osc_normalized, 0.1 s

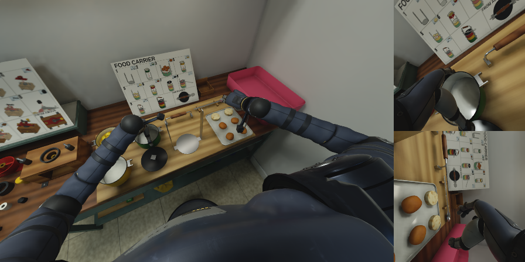R 526 -366 128, 47 -47 -75, 79 60 12, 62, tips 15 8 125, 23 85 126, 6 85 125, -10 40 66, -22 39 60. L 539 96 50, -8 -1 -100, -99 -14 8, 96, tips 15 21 118, 21 -117 117, 4 -115 120, -13 -113 118, -28 -108 100. Head -19 56. Camera 117 -23 618, 53 -18 -83, -33 -95 0

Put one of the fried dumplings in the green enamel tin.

[0.000, 0.000, 0.000, 0.000, 0.000, 0.000, -0.30, 0.000, 0.000, 0.000, 0.000, 0.000, 0.000, 0.000, 0.000, 0.000, 0.000, 0.000, 0.000, 0.000, 0.000, 0.000, 0.000, 0.000, 0.000, 0.000, 0.000, 0.000, -1.00, -0.004, -0.016, 0.007, 0.004, 0.009, 0.005, 0.005, 0.006, -0.001, 0.000, 0.000, 0.000, 0.000, 0.000, 0.000, 0.000, 0.000]
